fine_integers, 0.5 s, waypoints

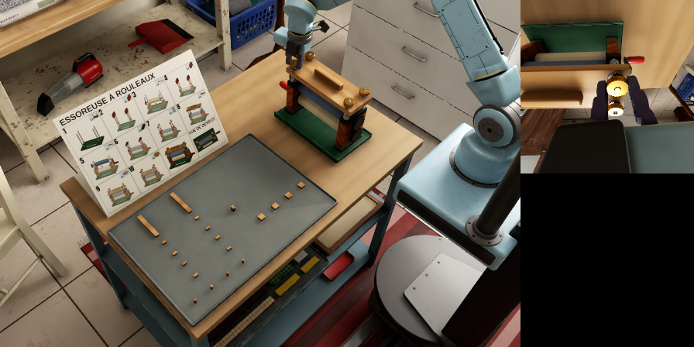R 596 170 212, 0 1 -100, 99 16 0, 26. Base. Camera -169 1056 1168, 45 -43 -78, -69 -72 0
59628,16983,21207,-20304,-23920,-58,2591,0,0,0

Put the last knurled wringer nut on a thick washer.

60200,18120,21094,-29798,-9986,44,0,0,4,-2
